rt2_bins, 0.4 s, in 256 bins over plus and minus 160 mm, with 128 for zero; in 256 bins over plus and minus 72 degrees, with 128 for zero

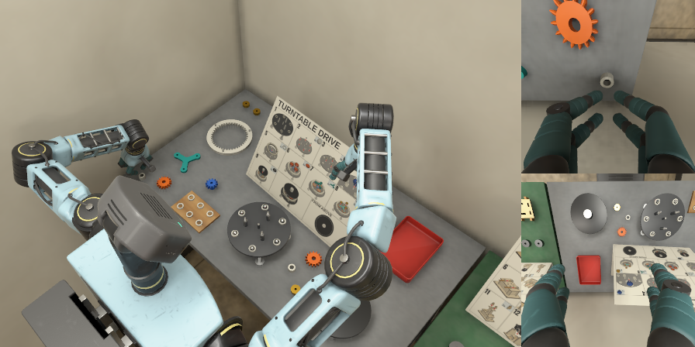R 554 -118 379, 0 0 -100, 0 100 0, 112, tips 19 -66 131, 19 66 131, -19 66 131, -19 -66 131. L 333 593 56, -1 34 -94, -100 0 1, 14, tips 19 15 131, 19 -15 131, -19 -15 131, -19 15 131. Base. Camera -69 -455 1310, 42 45 -79, 70 -71 -4

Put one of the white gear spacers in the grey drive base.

0 128 128 128 128 128 128 0 128 128 128 128 128 128 128 128 128 128 128 128 128 128 126 128 128 128 215 128 131 128 128 125 128 128 125 128 128 131 128 128 128 128
